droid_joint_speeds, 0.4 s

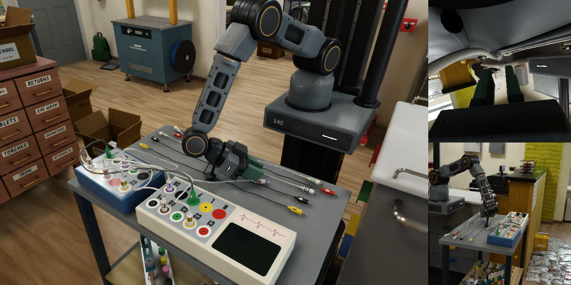R joints 16 58 94 36 84 18, 426 8 886, -47 75 -46, -85 -53 0, 21. Torso joints 558. Base. Camera 1004 283 1372, -69 -50 -53, -59 81 1

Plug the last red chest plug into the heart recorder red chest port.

[0.00, 0.07, 0.01, 0.00, -0.06, -0.05, 0.77, 0.000, 0.000, 0.000, 0.000]
